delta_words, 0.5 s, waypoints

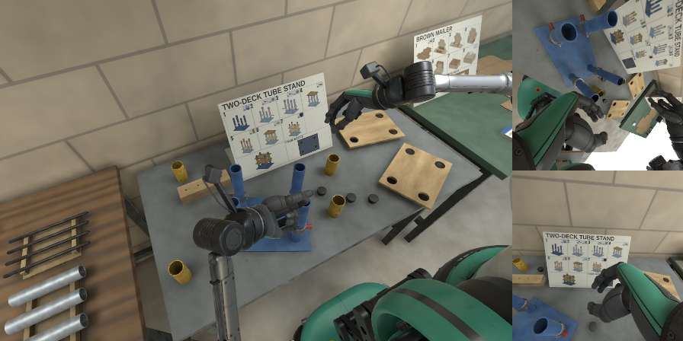R 195 459 512, -49 86 -13, -10 9 99, 24, tips 15 27 125, 23 66 125, 6 66 125, -10 40 66, -22 39 59. L 85 447 273, 91 1 41, 15 -94 -31, 25, tips 15 -26 125, 24 -66 126, 7 -67 125, -10 -40 66, -21 -39 59. Base. Camera 770, -3 79 61, 100 4 0

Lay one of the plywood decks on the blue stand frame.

R left 4 near 2 tipaway 0t500500499i500500500m500500500r500500500l500500500 L left 4 down 1 near 2 tipaway 0t500501500r500500500l500500500 B499482500
